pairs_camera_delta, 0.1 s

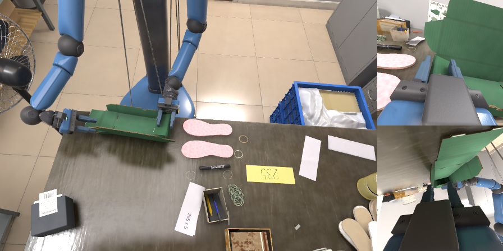R -418 0 1002, 82 18 54, -5 -92 38, 36. L -105 -4 1020, -12 89 -44, -99 -13 0, 47. Base. Camera 973, 5 -47 -88

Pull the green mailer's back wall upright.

R: position x=+1 y=+8 z=-6 rotation rx=+7.7 ry=+5.5 rz=+6.9 | L: position x=+0 y=+3 z=+3 rotation rx=-0.7 ry=-0.1 rz=-0.8 grip=-1 | base forward=+0 left=+0 turn_left=+0.0
